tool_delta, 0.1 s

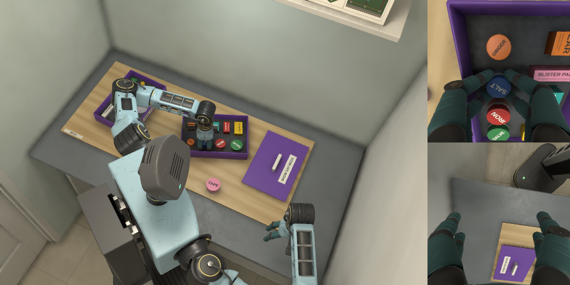R 287 1356 444, 0 100 0, -96 0 27, 112, tips 19 -66 131, 19 66 131, -19 66 131, -19 -66 131. L 14 1504 896, 0 100 0, 4 0 100, 14, tips 19 15 130, 19 -15 130, -19 -16 130, -19 15 130. Base. Camera 1555, 3 86 51, 100 -3 0

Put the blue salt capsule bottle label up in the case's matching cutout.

R500500500 L500500500500500500486t500500500i500503499m500503500r500498499 B500500500
